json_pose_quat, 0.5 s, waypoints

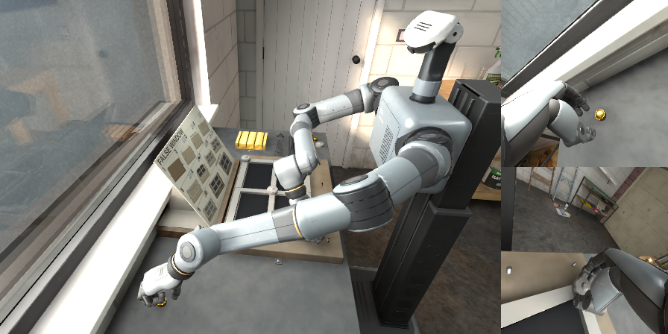R 340 212 28, -1 1 -100, -70 72 2, 33, tips 17 20 123, 26 70 124, 6 70 124, -14 43 57. L 720 474 26, 2 0 -100, -97 -26 -2, 33, tips 17 -22 123, 26 -72 125, 6 -71 125, -13 -40 67. Base. Camera 437 860 718, 12 -81 -57, -99 -13 -1
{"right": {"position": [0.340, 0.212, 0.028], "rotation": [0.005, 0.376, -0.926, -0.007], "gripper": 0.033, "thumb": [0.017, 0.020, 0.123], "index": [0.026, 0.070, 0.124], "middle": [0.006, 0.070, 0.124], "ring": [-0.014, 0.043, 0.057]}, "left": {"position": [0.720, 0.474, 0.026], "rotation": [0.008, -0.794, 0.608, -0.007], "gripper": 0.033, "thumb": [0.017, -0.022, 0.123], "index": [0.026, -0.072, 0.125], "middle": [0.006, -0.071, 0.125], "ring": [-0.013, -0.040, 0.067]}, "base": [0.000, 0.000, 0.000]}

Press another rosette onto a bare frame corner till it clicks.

{"right": {"position": [0.340, 0.213, 0.031], "rotation": [0.005, 0.380, -0.925, -0.004], "gripper": 0.034, "thumb": [0.017, 0.019, 0.123], "index": [0.026, 0.071, 0.125], "middle": [0.006, 0.071, 0.125]}, "left": {"position": [0.736, 0.477, 0.019], "rotation": [0.006, -0.793, 0.609, -0.005], "gripper": 0.032, "index": [0.025, -0.071, 0.125], "middle": [0.006, -0.072, 0.125]}}
